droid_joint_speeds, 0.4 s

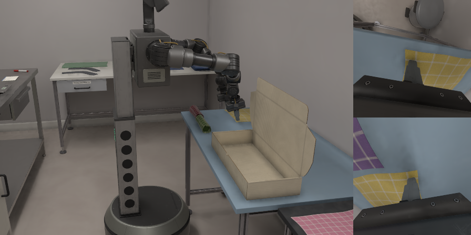R joints 82 1 -118 71 -51 -10 74, 589 -25 16, 23 9 -97, -97 5 -23, 0. L joints 82 19 -116 80 -51 -13 57, 599 163 15, 23 -6 -97, 97 -5 23, 0. Torso joints 790. Base. Camera -221 -1989 776, 20 92 -34, 98 -21 -1

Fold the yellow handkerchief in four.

[0.01, 0.07, 0.02, 0.45, -0.08, -0.26, 0.30, 0.97, 0.00, 0.13, -0.01, 0.46, -0.06, -0.25, 0.25, 0.98, -0.004, 0.000, 0.000, 0.000]
